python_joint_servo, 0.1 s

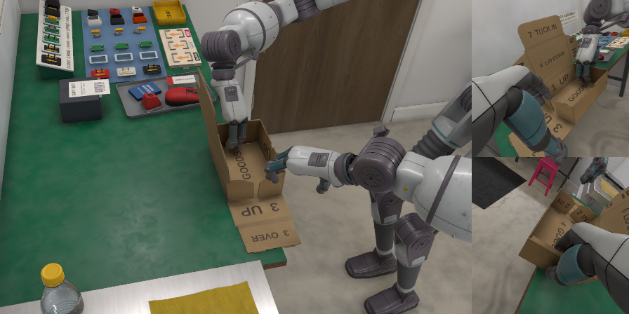R joints 65 38 -53 97 77 -76 -46, 656 -114 829, -1 -13 -99, 1 99 -13, 4, tips 21 59 152, 29 82 153, 6 84 153. L joints 53 67 -49 123 67 -37 24, 583 177 922, -2 -38 -92, -86 48 -18, 89, tips 22 2 153, 30 -109 154, 6 -106 154. Torso joints 492. Base. Camera 980 914 1731, -23 -70 -68, -96 26 6
right.servo_j([1.135, 0.670, -0.923, 1.687, 1.345, -1.333, -0.803])
right.gripper.move(0.004)
right.move_thumb(0.021, 0.059, 0.152)
right.move_index(0.029, 0.082, 0.153)
right.move_middle(0.006, 0.084, 0.153)
left.servo_j([0.917, 1.174, -0.859, 2.148, 1.168, -0.647, 0.411])
left.gripper.move(0.089)
left.move_thumb(0.022, 0.002, 0.153)
left.move_index(0.030, -0.109, 0.154)
left.move_middle(0.006, -0.106, 0.154)
torso.move(0.492)
base.move(0.000, 0.000, 0.000)

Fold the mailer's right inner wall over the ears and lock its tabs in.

right.servo_j([1.135, 0.664, -0.930, 1.679, 1.337, -1.332, -0.805])
right.gripper.move(0.000)
right.move_thumb(0.025, 0.086, 0.138)
right.move_index(0.029, 0.066, 0.148)
right.move_middle(0.006, 0.077, 0.151)
left.servo_j([0.951, 1.167, -0.876, 2.168, 1.202, -0.655, 0.258])
left.gripper.move(0.072)
left.move_thumb(0.022, -0.008, 0.153)
left.move_index(0.030, -0.099, 0.154)
left.move_middle(0.006, -0.098, 0.154)
